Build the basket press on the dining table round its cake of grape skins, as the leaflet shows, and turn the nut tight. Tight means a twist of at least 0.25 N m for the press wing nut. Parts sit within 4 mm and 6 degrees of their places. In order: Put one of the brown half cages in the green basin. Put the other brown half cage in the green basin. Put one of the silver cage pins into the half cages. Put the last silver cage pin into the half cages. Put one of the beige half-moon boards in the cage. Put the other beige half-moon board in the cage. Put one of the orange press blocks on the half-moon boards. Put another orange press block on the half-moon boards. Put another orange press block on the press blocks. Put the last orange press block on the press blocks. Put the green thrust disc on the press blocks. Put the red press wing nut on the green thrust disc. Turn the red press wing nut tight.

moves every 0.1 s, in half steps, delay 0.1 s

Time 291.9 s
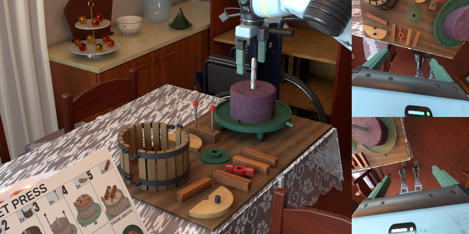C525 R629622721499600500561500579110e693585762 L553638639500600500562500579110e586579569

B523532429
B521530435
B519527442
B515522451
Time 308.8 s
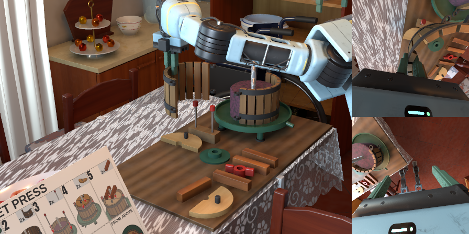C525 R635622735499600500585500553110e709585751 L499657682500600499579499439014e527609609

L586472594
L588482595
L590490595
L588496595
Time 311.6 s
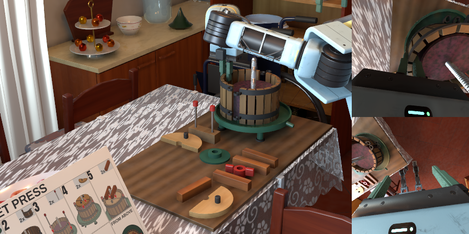C525 R635622735499600500585500553110e709586751 L545682724501600499579499438014e535613649

L522496484
L520496484
L517498488
L511498493
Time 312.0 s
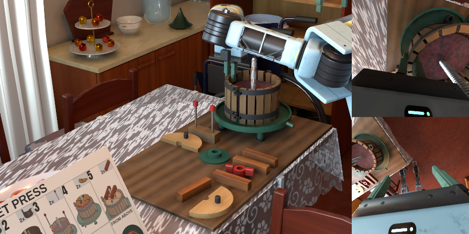C525 R635621735499600500585500553110e709586751 L549682721501600499579499438014e534612647

hold
hold
hold
L500500500500500500522
hold
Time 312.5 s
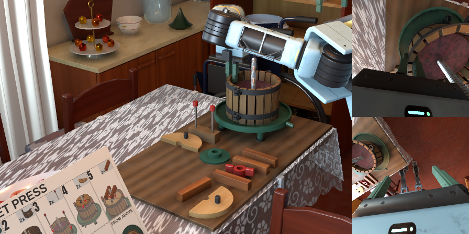C525 R635622735499600500585500553110e709586751 L550682720501600499579499439014e534611647

hold
hold
L500490500
L500470498
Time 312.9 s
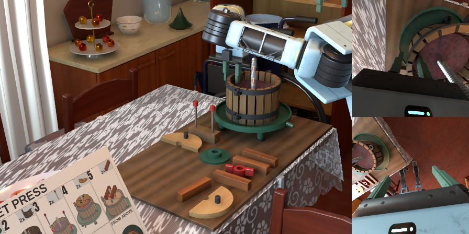C525 R635622735499600500585500553110e709586751 L550682720501600499579499439036e534611647

L495452493500498500504
L484448484498496500500
L461462467498492500500
L438484447498486500500e479504441
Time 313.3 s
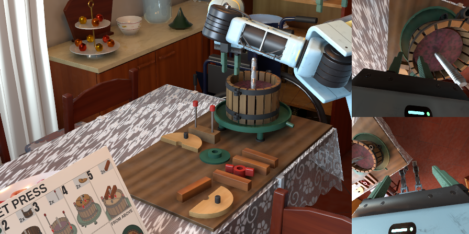C525 R635621735499600500585500553110e709586751 L547672718500600498580498440040e534607644

L420504428496480500500e474516429
L412520422496478500500
L414530426496480502500
L420536428496482502500
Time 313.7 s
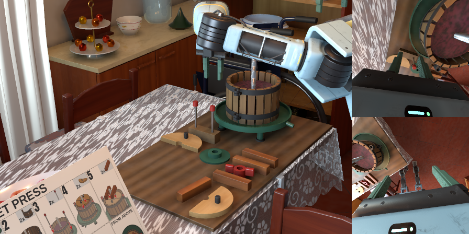C525 R635621735499600500585500553110e709585751 L530674703501600496588497452040e529609631

L436534442496486500500
L454530461498490500500
L472524477498494502500
L487520488
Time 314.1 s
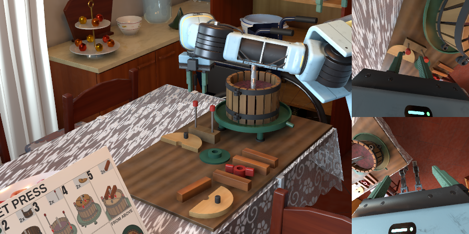C525 R635622735499600500585500553110e709586751 L517681693501600494592496461040e527613621

L496516498
L500510500
L500504500
L500502500
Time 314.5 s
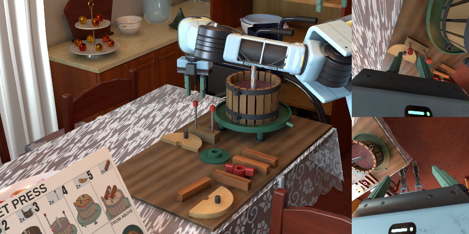C525 R635622735499600500585500553110e709586751 L516684692501600494592497461040e526614620

hold
hold
L500518504
L500534504
L500540504500500498500e495522507
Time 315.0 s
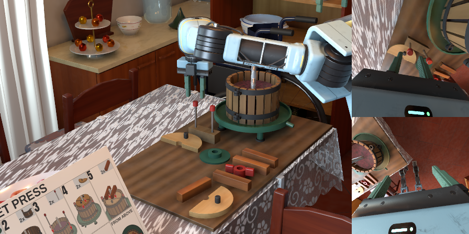C525 R635621735499600501585500553110e709585751 L516685692501600494592497461040e526615621

L500536502
L500524500
hold
hold
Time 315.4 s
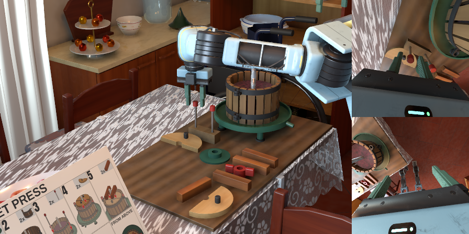C525 R635622735499600500585500553110e709585751 L516693693502600494592496461040e526618622

L500500500500500500460
L500500500
hold
hold
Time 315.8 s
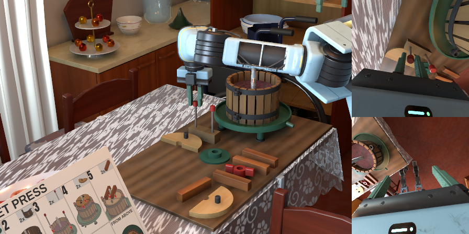C525 R635622735499600500585500553110e709585751 L516693693502600494592496461017e526618622

hold
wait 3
L500476500
L502450498
L514420498
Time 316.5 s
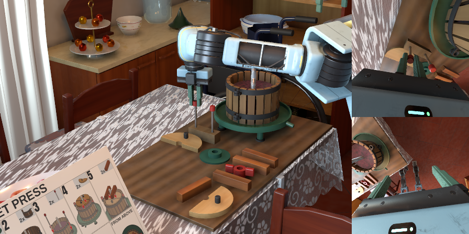C525 R635622735499600500585500553110e709586751 L516691693502600494592496461016e526618622

L529400495
L549394492502500500500
L568398488e507466475
L578398485502500500500e509466477
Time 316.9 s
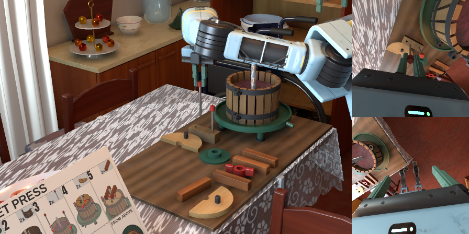C525 R635621735499600500585500553110e709585751 L522672692501600495592497461016e527610617

L578400485502500500500e510466483
L576404487502500500500e511464489
L572412488502500498500e513462495
L564438489e510470497
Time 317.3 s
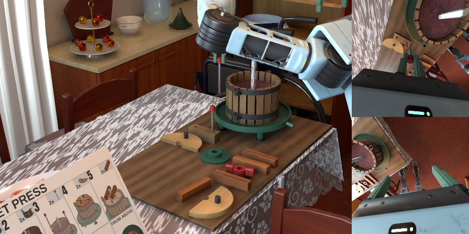C525 R635621735499600500585500553110e709586751 L538650688500600497592499461016e529603613

L553468490e506484499
L533496494500500500500
L516508498
L506510501
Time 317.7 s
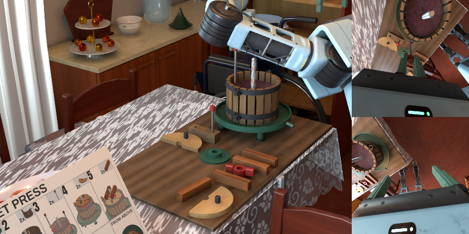C525 R635622735499600500585500553110e709586751 L549642686500600497592499461016e531598613

L502508500
hold
L500502500
hold
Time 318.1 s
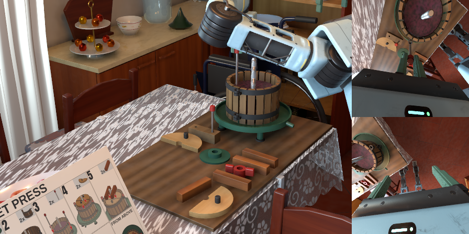C525 R635621735499600500585500553110e709585751 L550643685500600498592499461016e530599613

hold
L500510500502500500500
L500520500504500498500
L500526500
L500528500
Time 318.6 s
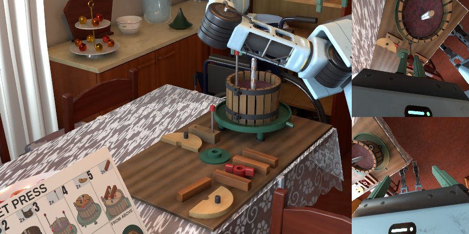C525 R635621735499600500585500553110e709585751 L550645686501600499592499461016e530600612

L500534500
L502542500
L502554500
L500562500e492526501
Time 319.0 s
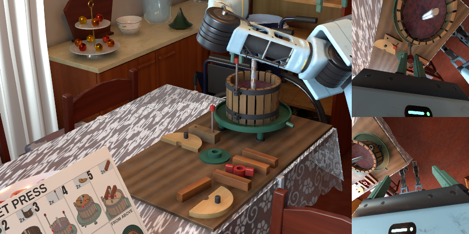C525 R635621735499600500585500553110e709585751 L550653686501600499592499461016e529602611

L500568500e490530499
L500566500e492528501
L500556500
L500544500
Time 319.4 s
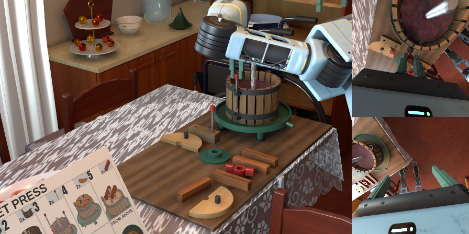C525 R635621735499600500585500553110e709585751 L550667686501600499592499461016e527608612

L500532500
L502526498
L500514500
L500504500
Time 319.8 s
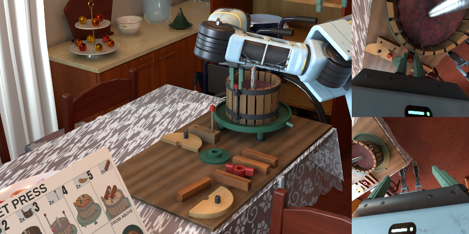C525 R635621735499600500585500553110e709585751 L550675685501600500592499461016e527610612

hold
hold
L500500500500500502520
hold
hold
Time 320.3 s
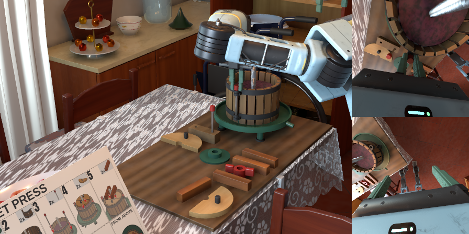C525 R635621735499600500585500553110e709586751 L550676685501600500592499461016e527611612

hold
hold
hold
L500490500
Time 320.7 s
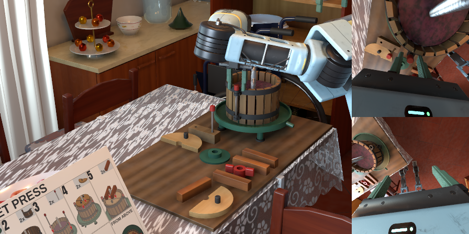C525 R635621735499600500585500553110e709586751 L550676685500600499592500461036e527610613

L500474500
L500452500
L502428500
L502414500
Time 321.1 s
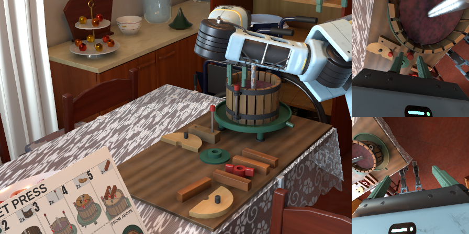C525 R635622735499600500585500553110e709586751 L550670685500600500592500461036e527608612

L500414500e506476497
L500428500
L500446500500500498500
L500468500
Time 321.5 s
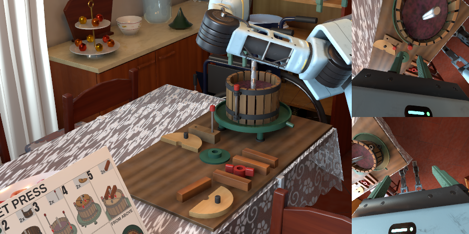C525 R635621735499600500585500553110e709585751 L550653685500600500592500461036e529603611

hold
hold
L500500500
hold
B500499500
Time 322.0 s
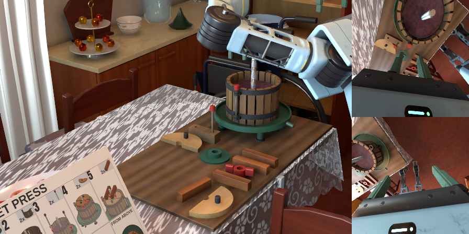C525 R635622735499600500585500553110e709585751 L550648685501600500592499461036e529601611

B501495501
B503490503
B504484504
B505479505
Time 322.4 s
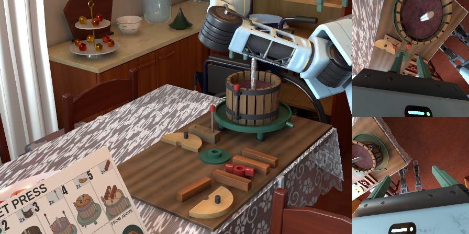C525 R636621737499600501585500553110e710585752 L552648687501600500592499462036e531601612

B507474506
L502500500 B508471508
B508468509
B509466509
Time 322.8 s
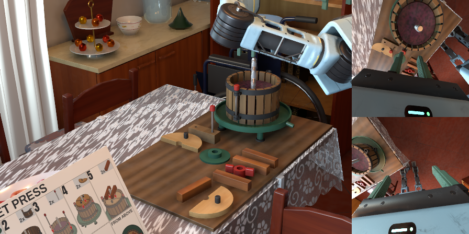C525 R642621745499600501584500555110e715585761 L559648693501600500593499464036e539601618

B510464509
B510463509
B509463509
B509465509
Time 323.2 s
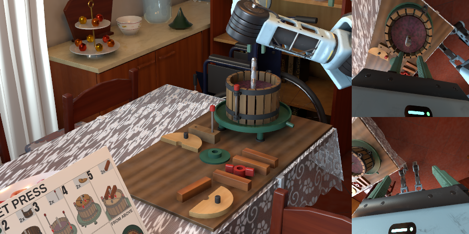C525 R650622756499600500582500557110e722585774 L569649702501600500594499466036e550601626

B509467509
B508470508
B507473507
B506476506
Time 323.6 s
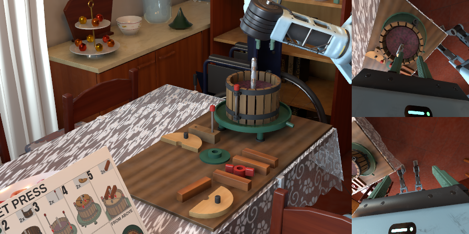C525 R657622766499600500581500559110e729585786 L577649710501600500595499469036e560601633

B505481505
B503487503
B502492502
hold
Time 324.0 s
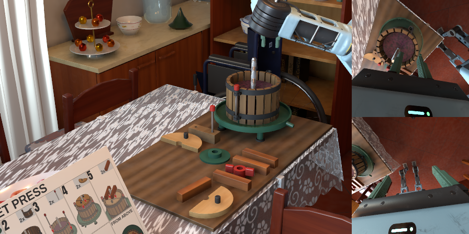C525 R661622772499600500580501560110e732585793 L581648714501600500595499470036e566601638

hold
L480504486500496500504
L455508469498490500500
L425512451498482500500
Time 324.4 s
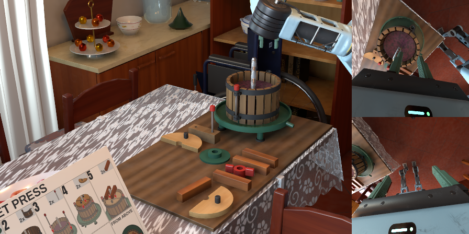C525 R661622771499600500580500560110e733585794 L578649712501600500596499472040e567602637

L405518437498476500500
L395532430496474500500
L396546428496474502500e501548454
L397562432496474502500
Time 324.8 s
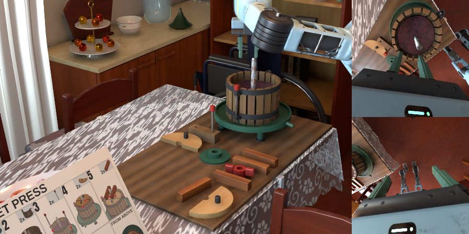C525 R661621771499600500580500560110e733585794 L558654699502600498599498489040e567608626

L403572435496476502500
L410582441496478504500
L423588449498482504500
L444580463498486502500
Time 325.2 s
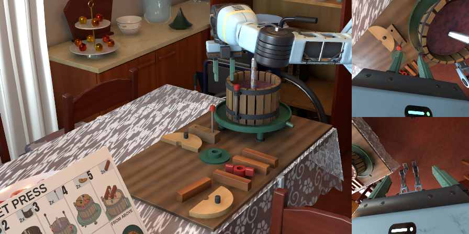C525 R661622771499600500580500560110e733585794 L538670687501600496600499506040e568617618

L461564475498492502500
L479546488500496502500
L493530495
L498516500
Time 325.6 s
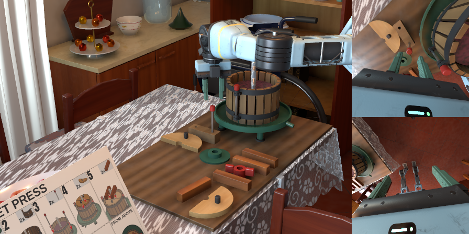C525 R661622771499600500580500560110e733585794 L530683682501600495599499512040e568620618

L500510500
hold
L500502500
hold
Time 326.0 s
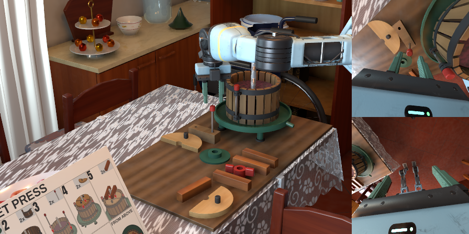C525 R661621771499600500580500560110e733585794 L530685682501600495599500512040e568621617

hold
L498516502498498500500
L496530502
L496536502
L498532502
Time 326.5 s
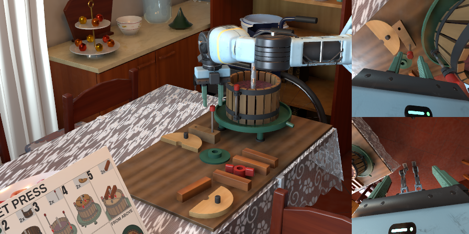C525 R661622771499600500580500560110e733585794 L530689682501600494599500513040e567621619

L500520500
hold
hold
L500500500500500500460
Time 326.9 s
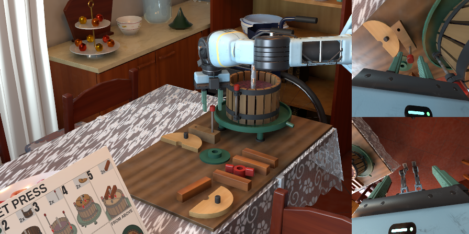C525 R661621771499600500580500560110e733585794 L530692682501600494599500513040e567622620

hold
hold
hold
hold
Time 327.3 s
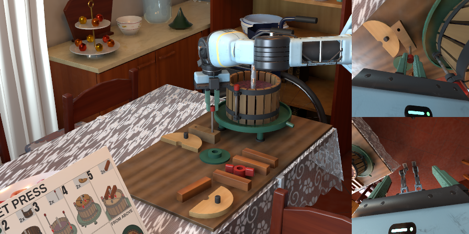C525 R661621771499600500580500560110e733585794 L530692682501600494599500513016e567622620

hold
L500476500
L500446502e503496492
L507414513500498500500e502486500
L515392526500494500500e499474512
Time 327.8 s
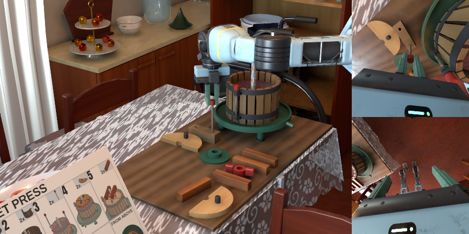C525 R661622771499600500580500560110e733585794 L530685682501600494599500513016e567621619

L523380543500490500500e495464528
L530382554500488500500
L534384556500488500500
L534388552500488500500
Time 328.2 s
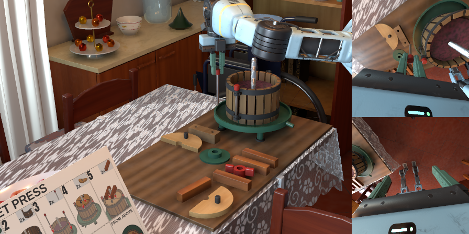C525 R661621771499600500580500560110e733585794 L535660692501600495598500520016e567614623

L536412552500488500500
L542440555502486500500
L555470565502482500500
L572486575502478500500e501476544
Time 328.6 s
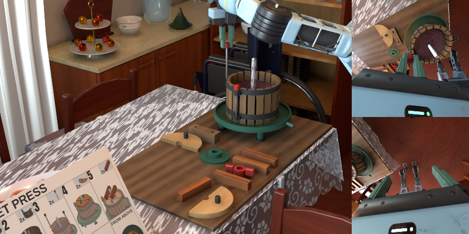C525 R661622771499600500580500560110e733585794 L544643703501600495595500530016e567604633

L589494581502476500500e500480552
L601496582502474500500
L608496575502474498500
L607494565502476498500
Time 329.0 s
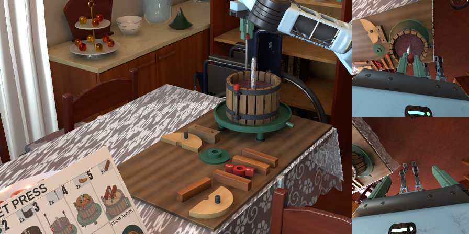C525 R661622771499600500580500560110e733585794 L564642720501600496588501547016e568598644

L587496546502480498500
L567500532502484500500
L538508516
L517514508500496498500e497508508
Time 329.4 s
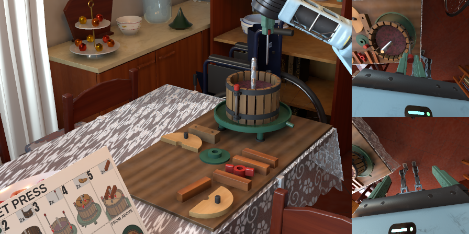C525 R661622771499600500580500560110e733585794 L582641729501600497581500559016e571592653

L504514502500498498500
L500510500
hold
hold
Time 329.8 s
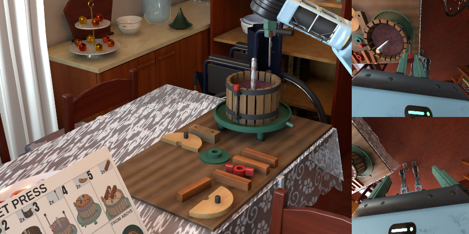C525 R661621771499600500580500560110e733585794 L583644729502600497580500560016e570593654

hold
hold
L500508498502500502500
L500516496504500502500
L500522498
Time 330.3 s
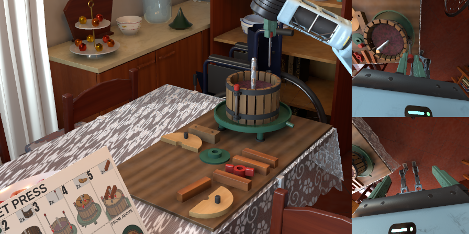C525 R661621771499600500580500560110e733585794 L583645729502600498580500560016e570593654

L500526500
L500534500
L500544500
L500554500
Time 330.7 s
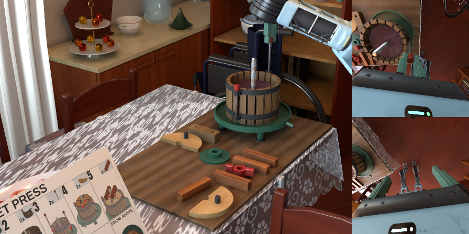C525 R661621771499600500580500560110e733585794 L583650729501600499580500560016e569595653

L500564500
L500570500e487532505
L500566500
L502556500
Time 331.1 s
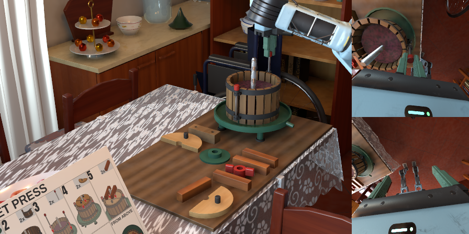C525 R661621771499600500580500560110e733585794 L583664729501600499580500560016e567600654

L502544500
L500534498500500502500
L500524500
L500514500
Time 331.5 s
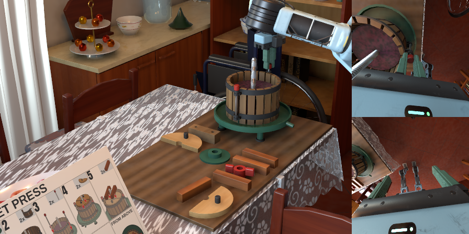C525 R661622771499600500580500560110e733585794 L583674729501600499580500560016e566604655

hold
hold
hold
L500500500500500500520
hold
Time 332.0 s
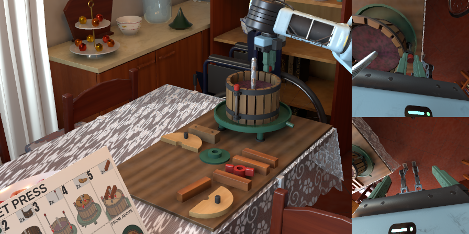C525 R661621771499600500580500560110e733585794 L583676729501600499580500560016e566605655

hold
hold
L500486500
L500464498
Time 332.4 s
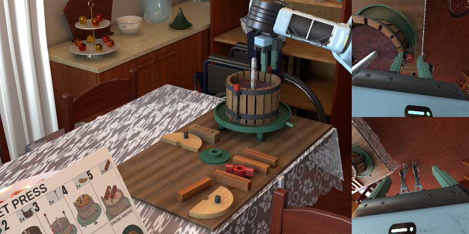C525 R661621771499600500580500560110e733585794 L583676729501600499580500560036e566605655

L502456486500492500504
L502466466500480500500
L501482438500464500500
L498496409500448500500e498520411
